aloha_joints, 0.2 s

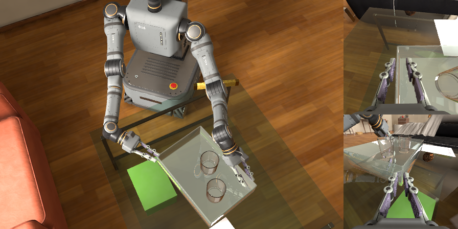R joints 65 -21 24 66 -63 97, 674 214 48, 15 96 -25, 99 -15 0, 14. L joints 48 34 66 -7 -78 -142, 654 622 59, 41 64 -64, 84 -54 0, 28. Torso joints 107. Camera 1210 527 1387, -49 -20 -85, -33 94 -3
[0.837, 0.599, 1.151, -0.120, -1.356, -2.478, 0.26, 1.129, -0.358, 0.415, 1.144, -1.103, 1.692, 0.13, 0.107]

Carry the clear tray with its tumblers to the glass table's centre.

[0.833, 0.602, 1.153, -0.114, -1.353, -2.485, 0.53, 1.140, -0.358, 0.391, 1.153, -1.098, 1.679, 0.12, 0.106]
